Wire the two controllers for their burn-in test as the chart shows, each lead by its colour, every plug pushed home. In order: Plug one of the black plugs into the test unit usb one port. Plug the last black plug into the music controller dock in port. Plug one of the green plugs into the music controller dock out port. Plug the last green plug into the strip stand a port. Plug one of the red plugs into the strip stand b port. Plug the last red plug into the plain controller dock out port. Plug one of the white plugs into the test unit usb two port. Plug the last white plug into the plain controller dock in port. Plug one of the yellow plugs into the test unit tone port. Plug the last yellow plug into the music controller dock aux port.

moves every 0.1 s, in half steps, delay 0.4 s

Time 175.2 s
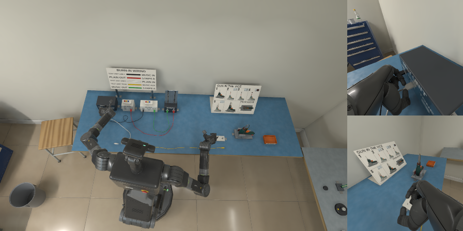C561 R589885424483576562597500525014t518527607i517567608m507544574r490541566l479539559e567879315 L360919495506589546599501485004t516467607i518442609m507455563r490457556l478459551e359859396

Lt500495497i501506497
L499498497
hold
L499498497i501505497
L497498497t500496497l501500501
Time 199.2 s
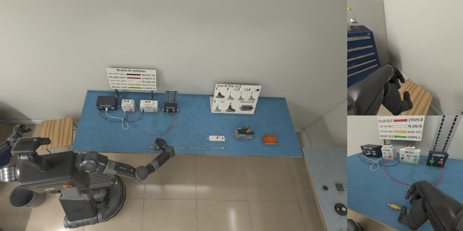C561 R479916409442582501500499600010t517529607i518565608m506544574r490540566l479539560e458853334 L223885430525577559592500460014t517473606i517433608m507456574r490459566l479461559e196837324

R457548503498502486500e489512471
R466544503499502488500
R479536504
R490528502
R497516501
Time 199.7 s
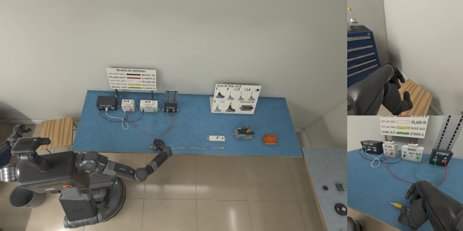C561 R474922409446584500500500600010t517529607i518565608m506544574r490540566l479539560e456855331 L223885430525577559592500460014t517473606i517433608m507456574r490459566l479461559e196837324

R499506502
R499500502
Rt500505500i501495500
hold
Ri500495500
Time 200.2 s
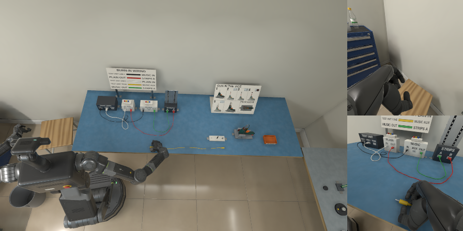C561 R471929410450586500501500600010t518529607i518565608m506544574r490540566l479539560e454858330 L223885430525577559592500460014t517473606i517433608m507456574r490459566l479461559e196837324

Ri500495500
Ri500495500
Rt499501500i500495500
Ri500499500
Rt500501499i500498499l500500499
Rt500503497i501496497m500500497r500500498l501500498
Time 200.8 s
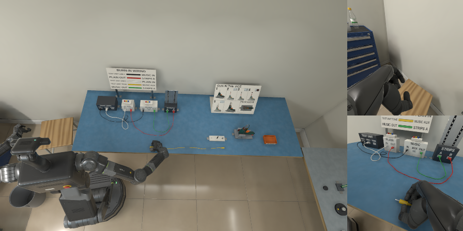C561 R471929410450586500501500600003t518534607i518560608m506544574r490540566l479539560e454858330 L223885430526577559592500460014t517473606i517433608m507456574r490459566l479461559e196837324

Rt500505497i501494497r500500497l501500497
Rt501503498i501496498m500500497
Rt500502499i500497499m500500497r500500497l501500497
Rt500502500i500498500m500500497r500500497
Rm500500497l500500498
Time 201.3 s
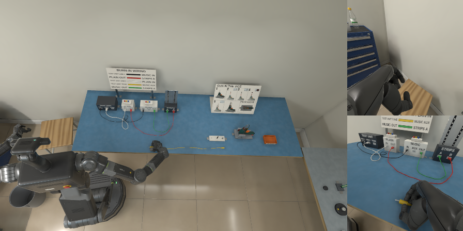C561 R471929410450586500501500600001t518535606i519557608m506544573r490540566l479539559e454858330 L223885430526577559592500460014t517473606i517433608m507456574r490459566l479461559e196837324

Rm500500497r500501498l500501499
R497482501500502500500t501504498i501497498l500501499
R497450503500508500500i501496498m500501498r500501498l500501498
R484424511500518500500t501505498i501495498m500501498r500501498
R460416522501528503500m500501498r500501498l500501498
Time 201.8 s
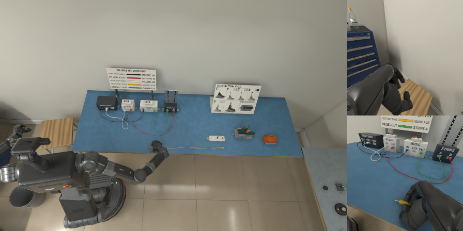C561 R471929410450586500501500600000t518535606i519556608m506544568r490540561l479539555e454858330 L223885430526577559592500460014t517473606i517433608m507456574r490459566l479461559e196837324

R436422535501534503500t501506498i501495497m500500498r500501498e489482441
R423434547500536504500t500507497i501494496l500501499e478510455
R415444554502536505500t500508497i501493496r500501498l500501499e473530473
R412454555502538505500t501509496i502492495e476530485
R412458557503538503500t501510495i502491495r499501499e483528499
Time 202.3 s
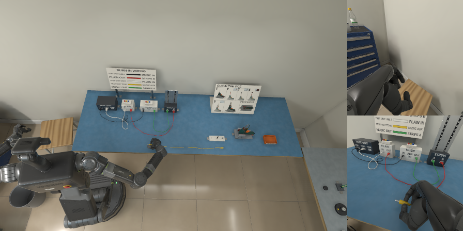C561 R467916412450586506513500599000t518535606i519555608m506545565r490541558l479541553e456851321 L223885430525577559592500460014t517473606i517433608m507456574r490459566l479461559e196837324

R410458556503536503500i501490494m500500499e482538516
R410462556502536505500e471562531
R409466558502538505500
R408474560503538503500
R408484560501536503500
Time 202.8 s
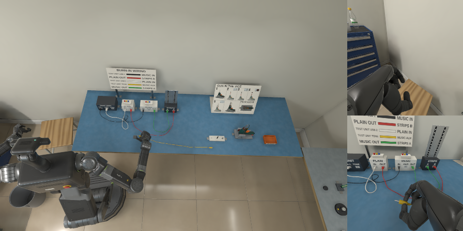C561 R448904424452585522541500591000t518535606i520556608m506545563r490542556l478542551e450856315 L223885430525577559592500460014t517473606i517433608m507456574r490459566l479461559e196837324

R407498562499536502500
R408508560498538499500
R408518560497538497500t502508496i502492495
R408526560496536498500t502509496i502491495
R408530560496536498500t501508496
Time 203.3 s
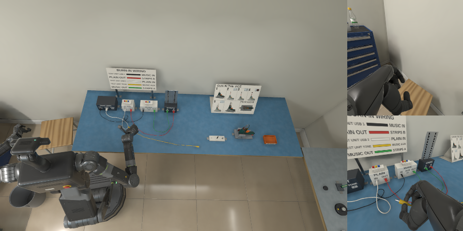C561 R425895439459582539568500573000t518536606i519555608m506545562r489542556l478542551e439876329 L223885430525577559592500460014t517473606i517433608m507456574r490459566l479461559e196837324

R406532559496536498500t500505498i500494497r500501499e386528590
R408532560496536498500t500504498i500495497e400510589
R412534562496534498500e418494593
R419542565496534498500e437478599
R435550570496536498500t501505498e439468598
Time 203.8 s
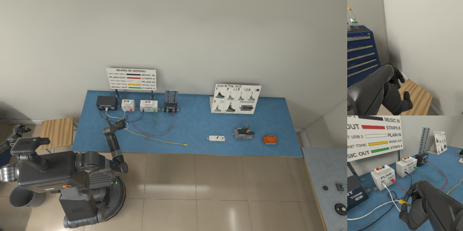C561 R399900456475584549590501544000t518535606i520555608m506545562r489542556l478542551e413893354 L222885430525577559592500460014t517473606i517433608m507456574r490459566l479461559e196837324

R455554572496536498500t501506497i501494496e429464587
R477558568496532498500t501507497i501493496e428462575
R493550560496524498500t501508496i502492495
R502532551497514501500t501509496
R504516535499506502500t501510495i502491494
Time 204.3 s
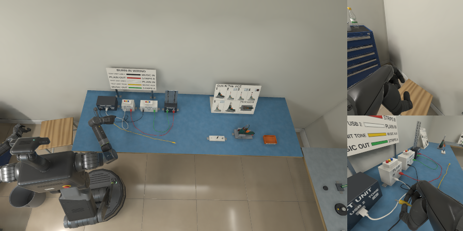C561 R377911473493585551599500513000t518535606i519555608m506545562r490543556l478542551e392890378 L222886431526577559592500460014t517473606i517433608m507456574r490459566l479461559e196837324

Ri501490494
R504500502t501509496i501492495
Rt501505498i501495497
Rt501504498
R505496504496502500500
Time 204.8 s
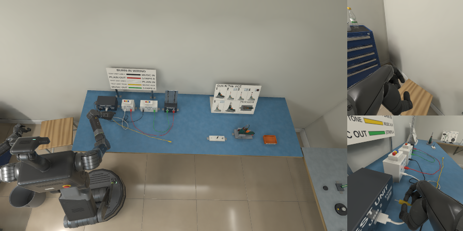C561 R374921488503587550600499495000t518535606i520555608m506545562r490543556l478542551e379881394 L222886431526577559592500460014t517473606i517433608m507456574r490459566l479461559e196837324

R510494513485504500500
R510490517482504501500i501496497
R506494516
R502496510
R501498507
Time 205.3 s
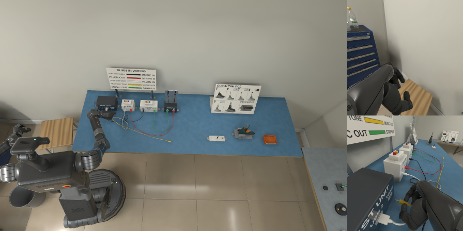C561 R374921489503587550600499494000t518535606i519555608m506545562r490543556l478542551e378881395 L222886431526577559592500460014t517473606i517433608m507456574r490459566l479461559e196837324

R502498505500500500500
R502498505
hold
R502498501
hold
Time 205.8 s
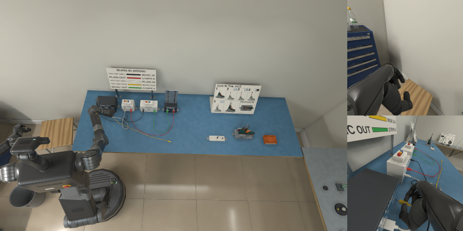C561 R375920492504591542600499492000t519535606i519556608m506545562r490543556l478542551e376875401 L222886431526577559592500460014t517473606i517433608m507456574r490459566l479461559e196837324

hold
Rt500507497i501493496m500500501r500500501
R502498501t501509496i502491495
hold
R502498501502500501500r500500499
R502498501504500500500t501510495i501489493
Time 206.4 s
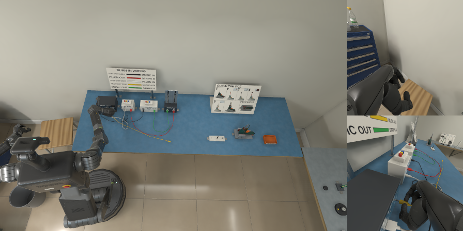C561 R375920493504591541600499492000t519535606i519556608m506545562r490543556l478542551e376874401 L222886431526577559592500460014t517473606i517433608m507456574r490459566l479461559e196837324

R501498503504498500500t501512494i501487492m500500499
R502498505t502514492i502485490
R501498507500498500500t503516491i503484489
R502498510t503518490i504483488
R503498512502498501500t504520488i505481486
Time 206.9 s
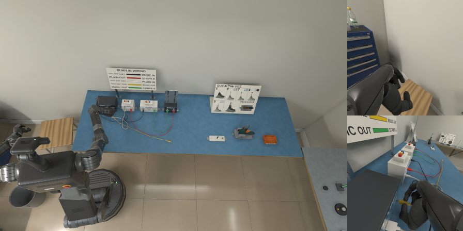C561 R376920493504590543600499492000t518536606i520556608m506545563r490543556l478542551e376875401 L222886431526577559592500460014t517473606i517433608m507456574r490459566l479461559e196837324

R502498514
R502498514503500499500
R501496518
R502496521
R503496519502500501500
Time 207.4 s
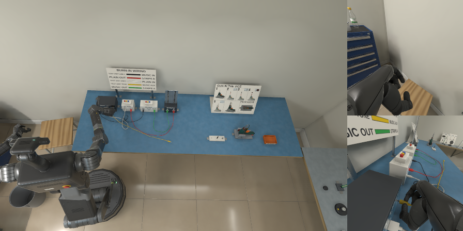C561 R375920495504590544600499494000t518536606i519556608m506545562r490543556l478542551e376874402 L222886431526577559592500460014t517473606i517433608m507456574r490459566l479461559e196837324

hold
hold
hold
R502498505502498501500
R504498502500496500500
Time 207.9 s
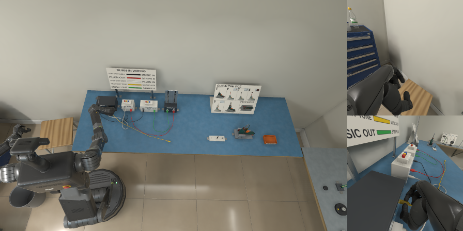C561 R375921497504590544600498493000t517536606i519556608m506545562r490543556l478542551e375872404 L222885430526576559592500460014t517473606i517433608m507456574r490459566l479461559e196837324

R504498495498494499500
R505498493498494499500
hold
R502498495t503516491i503484489m500501500l500500499
Rt503511494i503488492m500501499r500501499
Rt502510495i502490493
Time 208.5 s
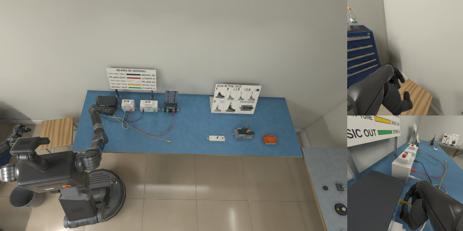C561 R376921497503589545600498496000t518536606i519556608m506545562r490543556l478542551e376873402 L222886431526577559592500460014t517473606i517433608m507456574r490459566l479461559e196837324

Rt502508496i502491494 L506498496
Rt500503499i501497499m500500501r500499500 L531512485t500498499i500503499m500500499r500500499
R503498497t499500500i500501500 L555526474500502500500t500499500i500501500m499500500r500501500
Rt499499500 L563532471503512499500t500497499i500502499
Rt500498500i500502500 L560532474503526499500t500500501i500500501m500500501
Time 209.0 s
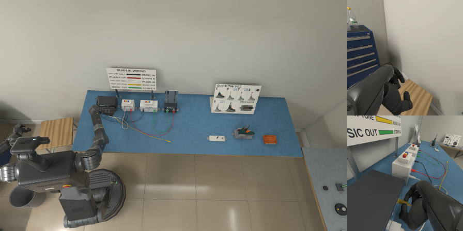C561 R376921496503590544600498497000t519536606i519555608m506546562r490544555l478542550e377874402 L222886431526577559592500460014t517473606i517433608m507456574r490459566l479461559e196837324

Rt500497501i500503500 L552530475503534499500
R502492496t500494500i499508500m500499502r500500502l500499501 L547524477503538499500
R502466486t499493500m500498506r500498506l501498505 L546524479503540499500
R502440470502498501500t499497499m500498507r500499505l501499504 L546524481503540499500
R502434460504486502500t499501499m500499507r500497504l501499506 L546524479503540499500
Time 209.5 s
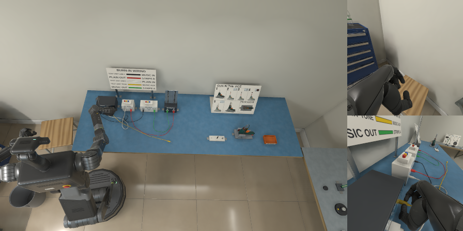C561 R376921496503590544600498497002t519534607i519557608m506546563r490543555l478542550e377874401 L234892426531576557588500452011t517471606i518435607m506457574r490460566l479461559e197840323

R505444454505474504500m500500506r500499505e554542452 L546522479503538499500
R506452450507466505500l500499504e565542446 L546524479501538503500
R508458451509464504500r500501503e576534446 L547522482499538506500
R511462450509462504500m500500501r500500502e581526446 L549522482497538507500
R511464450508460506500l501500501e579518445 L547522483496538509500
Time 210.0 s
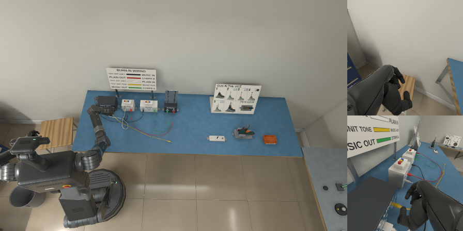C561 R376911491501589545600499501011t518528607i518564608m506543570r490541561l478540555e381879397 L247899420550574545566501425012t517472607i517434608m506457574r490460566l479461559e197838320

R510466452508460506500r500500501 L547524482496538509500
R512466453508460506500 L547524482496538509500
R515466452508462506500 L547524483494538508500
R515466452508462506500 L543520486497534507500
R513468451508460506500 L528510491498522505500
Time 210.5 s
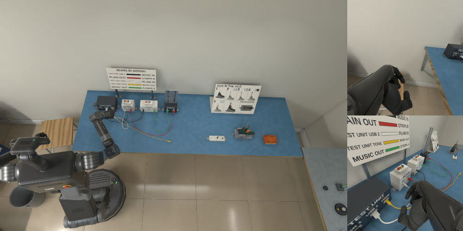C561 R377900478482585549594501533010t518529606i518565608m506543574r490540566l478539559e400887383 L259906414558578525537502407012t517472607i517434608m506457574r490460566l479461559e197839322

R513468451508460506500e582478447
R513468451508462506500e584470447 L503498499
R511470459508466506500
R507482475505478504500
hold
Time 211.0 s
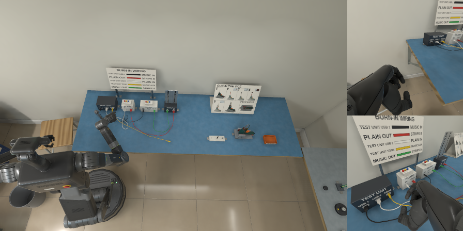C561 R379891465461580545577502564010t518529606i518565608m506543574r490540566l479539560e418887368 L269912410557582505508500400012t517472607i517434608m506457574r490460566l479461559e197840329

R500500500
hold
hold
B500497499
B500492498
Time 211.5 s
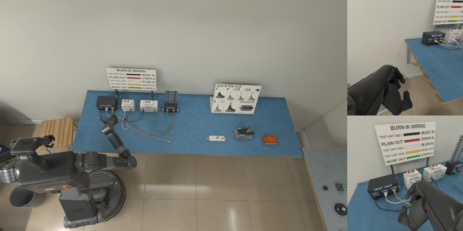C561 R381885456448577538560500580010t518529606i518565608m506543574r490540566l479539560e433881359 L270912409557582505508500400012t517472607i517434608m506457574r490460566l479461559e197840330

B500487497
B500481496
R505500502 B500476494
B500470492
B500465491
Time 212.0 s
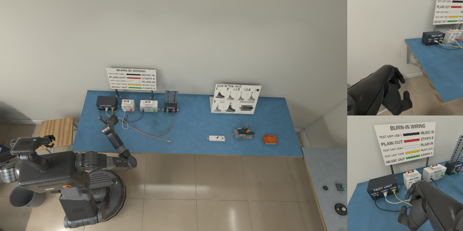C561 R382885456449577539560500580010t518529606i518565608m506543574r490540566l479539560e434881359 L271912410557582504508500400012t517472607i517434608m506457574r490460566l479461559e198840330

B500461490
B499457489
B499452488
B499447487
B500443486
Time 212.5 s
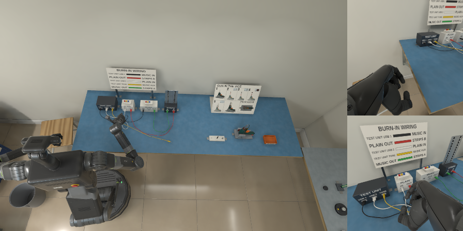C561 R399885458450577540562500578010t518529606i518565608m506543574r490540566l479539560e449881359 L287912414557582503505500400012t517472607i517434608m506457574r490460566l479461559e212840336

B499441485
B499438484
L500500500 B499435483
B499432483
B499431483
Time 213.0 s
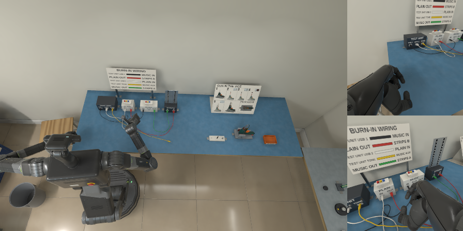C561 R426885458451577542565500576010t518529606i518565608m506543574r490540566l479539560e476881358 L313912419557582501501500400012t517472607i517434608m506457574r490460566l479461559e238840345

B499429482
B499427481
B499427482
B499428482
B499428482
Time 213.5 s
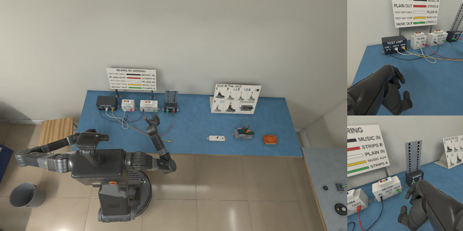C561 R472885457454577545570500571010t518529606i518565608m506543574r490540566l479539560e511881354 L356912425557582497494500400012t517472607i517434608m506457574r490460566l479461559e274840356

B499429482
B499429482
B499431482
B499433483
B499436484
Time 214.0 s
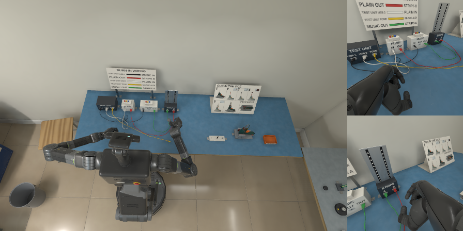C561 R515885453457576548574500567010t518529606i518565608m506543574r490540566l479539560e551881347 L397912429557582493488500401012t517472607i517434608m506457574r490460566l479461559e314840366

B499438485
B499442485
B499445486
B499449487
B500453488
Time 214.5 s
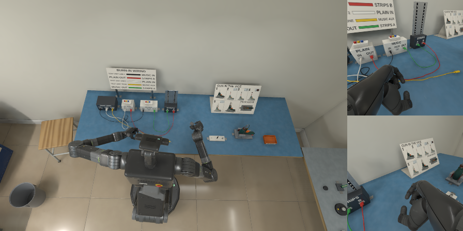C561 R563886446460576551579500561010t518529606i518565608m506543574r490540566l479539560e587881338 L444912430556582489481500402012t517472607i517434608m506457574r490460566l479461559e352840372

B500457489
B500461490
B499467492
B500472493
B500477494
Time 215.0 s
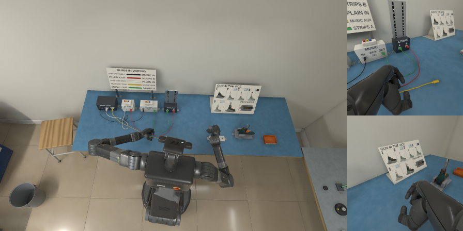C561 R597885438463576553582500557010t518529606i518565608m506543574r490540566l479539560e616881329 L477912428555582486476500403012t517472607i517434608m506457574r490460566l479461559e383840375

B500483495
B500488497
B500493499
hold
hold
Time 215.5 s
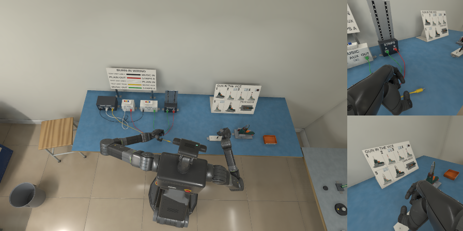C561 R617885433464576554584500555010t518529606i518565608m506543574r490540566l479539560e632881324 L497912426555582485473500404012t517472607i517434608m506457574r490460566l479461559e401840376

hold
L517526496502500505500
L534554493502500510500
L541566492504502511500
L533562495502502510500
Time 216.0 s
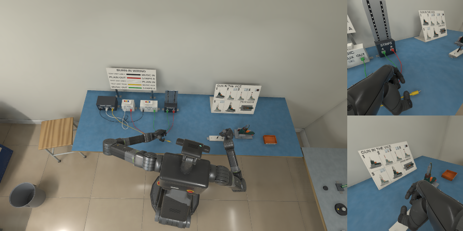C561 R621885432465576554584500554010t518529606i518565608m506543574r490540566l479539560e636881322 L500912426555582485473500404012t517472607i517434608m506457574r490460566l479461559e404840376

L519550495
L508538497501500503500
L501520498
L500506500
hold
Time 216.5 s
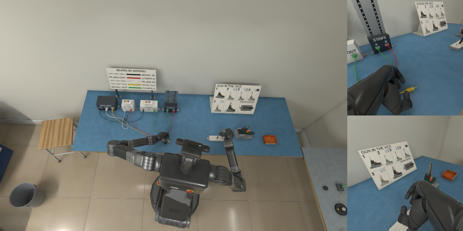C561 R620885432465577554584500554010t518529606i518565608m506543574r490540566l479539560e636881322 L506924424549586485472500404012t517472607i517434608m506457574r490460566l479461559e410852378

Lt500497500i500503500
Lt500495500i500505500
hold
Li501505500
Lt500498500i501505500
Li501505500
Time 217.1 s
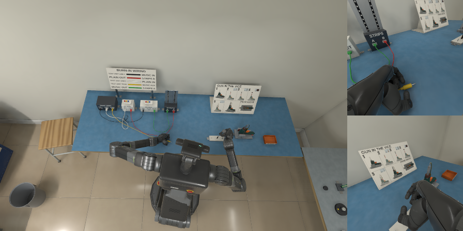C561 R620885432465576554584500554010t518529606i518565608m506543574r490540566l479539560e636881322 L508929424548586486472500404012t517472606i518435608m506457574r490460566l479461559e412855378

Lt500498500i501505500
Lt500497500i500501500
Lt500500499i500501499
L500502500t500498498i500503497m500500498r500499498l500500498
Lt500496497i501506496m500500497r500500497
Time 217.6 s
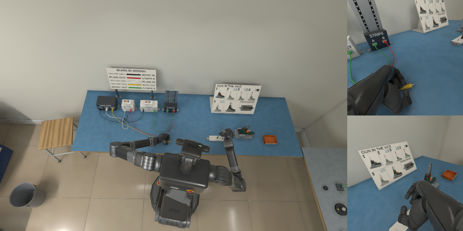C561 R620885432465577554584500554010t518529606i518565608m506543574r490540566l479539560e636881322 L507929424548586486472500404002t518466606i519443608m506457574r490460566l479461559e412856378

Lt500495498m500500497r500500497l501500497
Li501505499m500500497r500500497
Lt500497499i500504499m500500497r500500497l501499497
Lt500496499m500500497r500500497
Lt500495498i501505498m500500497r500500497l500500498
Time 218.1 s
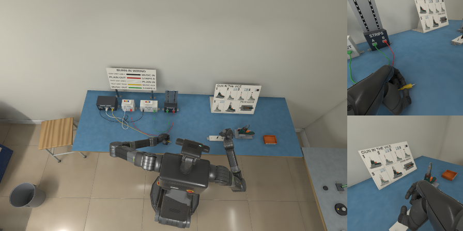C561 R620885432465577554584500554010t518529606i518565608m506543574r490540566l479539560e636881322 L507929424548586486472500404000t518465605i519444607m506456573r490460564l479461558e412856378

Lm500500497r500499497l500500498
L500496500500498500500t500494497i501506497m500500497l500500498
L499474502500492500500t500491496i501508496m500500497r500499498l500499498
L496450505501484498500t501492496i501507496m500500497
L486440511501474498500t501494498i501506498m500499498r499499498l500499499
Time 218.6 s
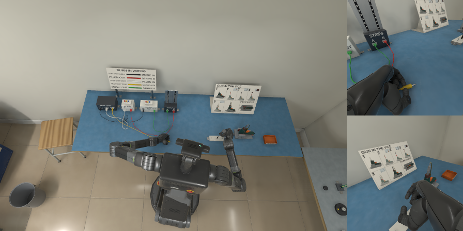C561 R620885432465576554584500554010t518529606i518565608m506543574r490540566l479539560e636881322 L507929424548586486472500404000t518465606i519445607m507456568r490460560l479460554e412856378

L479446517500466496500t501496498i501505498m500499498l500499499e486486483
L471456527500462496500r500499499
L466464533502462496500r500498499
L462472536501462498500t500495498
L462476538502462496500
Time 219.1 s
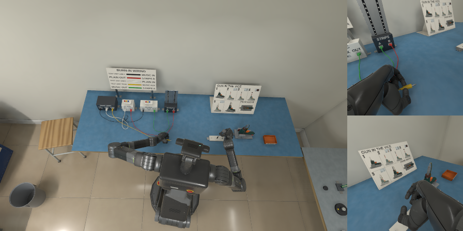C561 R620885432465577554584500554010t518529606i518565608m506543574r490540566l479539560e636881322 L506921425550586491482500402000t518465606i519445608m507456564r490459557l479459552e410854375

L459480539502462496500
L459482539500462496500
L459484539499464497500
L459488539501462498500
L458492541502462496500e508508508
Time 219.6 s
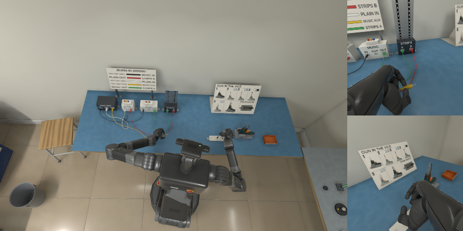C561 R620885432465577554584500554010t518529606i518565608m506543574r490540566l479539560e636881322 L497912434553584510517501401000t518465606i519445608m507455562r490457556l478459551e408852372

L460494541502462496500i501505497
L457496542500462500500
L460498541498462499500t501495498
L459502543497462501500
L462504542497462501500
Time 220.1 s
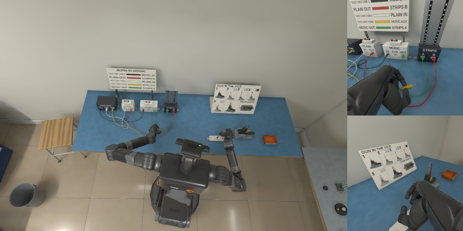C561 R620885432465577554584500554010t518529606i518565608m506543574r490540566l479539560e636881322 L487909444550583526546501411000t517465606i519445608m507455562r490457556l478459551e408853371

L460506541497462503500
L460508541497462503500
L462510542497462503500
L465512544497462503500e536524531
L468514547497462503500
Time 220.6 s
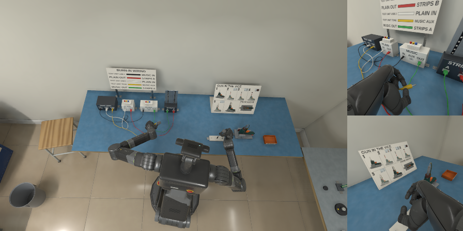C561 R620885432465577554584500554010t518529606i518565608m506543574r490540566l479539560e636881322 L475909457537583542575499434000t518465606i519445608m507455562r490457556l478459551e413859374

L470516548497462501500
L476520549497462501500t501494497
L482522551497462503500t501493497i501506497
L495526552497462503500t501492496i501507496
L501526553497464503500t501491496i501508495
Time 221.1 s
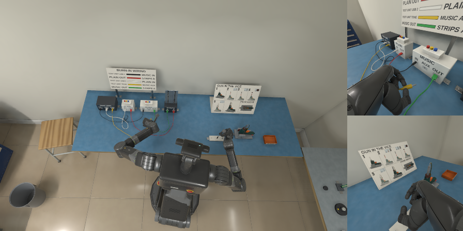C561 R620885432465577554584500554010t518529606i518565608m506543574r490540566l479539560e636882322 L464912468520585549593499464000t518465606i519445608m507455562r490457556l478459551e422865381

L504520550497474501500t501490495i502509494
L502510545499484502500i502510494
L501504527
Le509492510
L499498497500498500500t501493497i502507496
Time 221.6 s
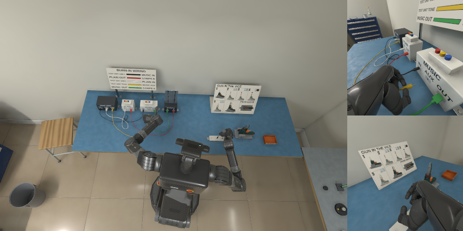C561 R620885432465577554584500554010t518529606i518565608m506543574r490540566l479539560e636882322 L460919482502586550600500497000t518465606i519445608m507455562r490457556l478459551e440872393

Lt501496498i501505498l500499500
hold
L500498500i500505497
hold
hold
